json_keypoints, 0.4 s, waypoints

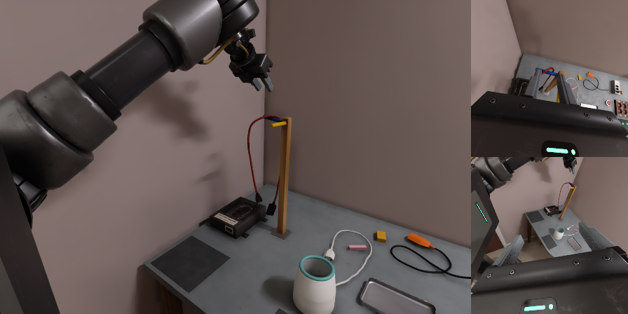R 371 -110 1407, 13 91 -40, 91 5 42, 110. L 629 658 1331, 64 38 -67, 51 -86 0, 32. Base. Camera 244 -111 1427, 33 88 -36, 93 -36 -2
{"right": {"points": [355.4, -219.3, 1455.0, 312.2, -113.6, 1380.2, 430.2, -107.0, 1434.5]}, "left": {"points": [552.0, 612.6, 1411.1, 642.3, 635.6, 1331.1, 615.7, 680.6, 1331.2]}, "base": [0.0, 0.0, 0.000]}

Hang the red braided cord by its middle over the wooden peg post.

{"right": {"points": [355.9, -218.2, 1455.0, 312.8, -112.6, 1380.1, 430.7, -106.0, 1434.4]}, "left": {"points": [543.2, 608.1, 1418.5, 633.4, 631.0, 1338.5, 606.9, 676.1, 1338.6]}, "base": [0.1, 0.0, 0.000]}
